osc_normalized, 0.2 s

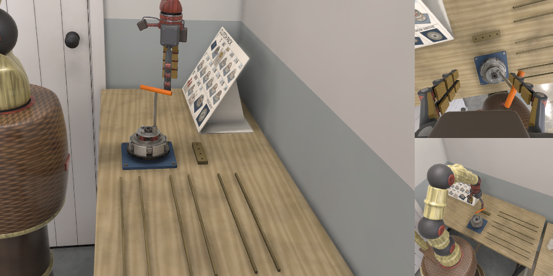R 490 102 1049, -1 1 -100, -7 -100 -1, 113. Base. Camera 469 -1273 1544, 10 89 -44, 100 -8 6

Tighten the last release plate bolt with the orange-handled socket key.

[-0.129, -0.128, 0.000, -0.004, -0.004, 0.050, -0.71, 0.000, 0.000, 0.000]
